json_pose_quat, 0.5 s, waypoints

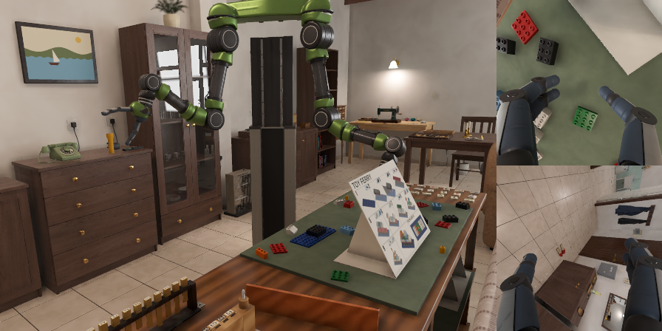R 467 -592 1216, 61 -60 -52, 36 -38 85, 126, tips 0 -75 146, 12 74 147, -12 74 147. L 358 530 878, 17 28 -95, 23 -94 -24, 59, tips 0 39 145, 12 -37 146, -12 -37 147. Base. Camera 1843 134 1350, -97 -14 -20, -13 99 -3
{"right": {"position": [0.467, -0.592, 1.216], "rotation": [0.448, 0.807, 0.333, 0.192], "gripper": 0.126, "thumb": [0.000, -0.075, 0.146], "index": [0.012, 0.074, 0.147], "middle": [-0.012, 0.074, 0.147]}, "left": {"position": [0.358, 0.530, 0.878], "rotation": [0.133, -0.980, -0.106, -0.099], "gripper": 0.059, "thumb": [0.000, 0.039, 0.145], "index": [0.012, -0.037, 0.146], "middle": [-0.012, -0.037, 0.147]}, "base": [0.000, 0.000, 0.000]}

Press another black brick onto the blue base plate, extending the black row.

{"left": {"position": [0.357, 0.573, 0.877], "rotation": [0.097, -0.923, -0.366, -0.066], "gripper": 0.058, "thumb": [0.000, 0.038, 0.145]}}
